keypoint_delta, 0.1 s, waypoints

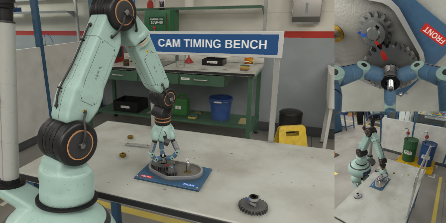R -25 532 1116, -1 100 6, -93 -3 36, 21, tips 0 -18 131, 16 10 131, -17 10 132. Base. Camera 581, -1 29 96, 100 2 0

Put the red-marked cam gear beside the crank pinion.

R500504500486499505514501495t500513491i480489484m523489481 B499500500
